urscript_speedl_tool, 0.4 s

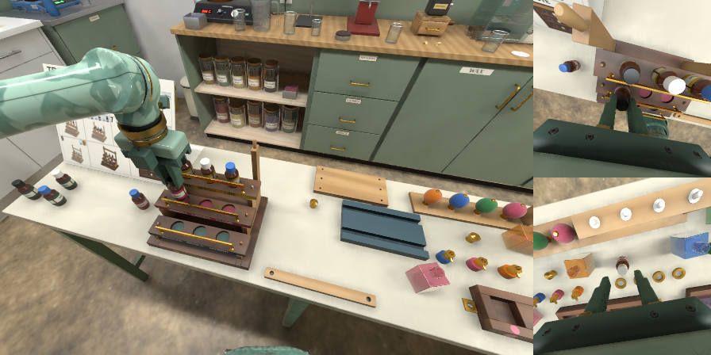R 716 407 173, -1 100 0, 97 1 -22, 42. L -203 349 289, -1 100 0, 97 1 -23, 19. Base. Head 0 50. Camera 519, 0 77 64, 100 0 0

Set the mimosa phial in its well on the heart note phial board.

speedl(in_tool([0.001, 0.000, -0.001, 0.00, 0.00, 0.00]), a=5) # right
rq_move(157) # right
speedl(in_tool([0.002, 0.001, 0.031, 0.00, 0.00, 0.00]), a=5) # left
rq_move(255) # left
set_base([0.000, 0.000, 0.000])
set_head([0.00, 0.00])
